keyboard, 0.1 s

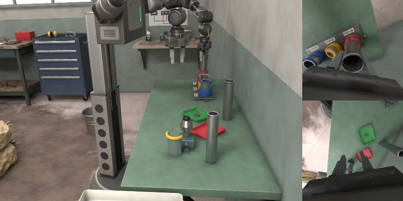R 119 317 1358, 0 100 0, 93 0 37, 42. L 359 448 1943, 0 100 0, 68 0 73, 53. Base. Camera 646, -1 36 93, 100 4 0

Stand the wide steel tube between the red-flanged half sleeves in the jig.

L> d1 f1 x10
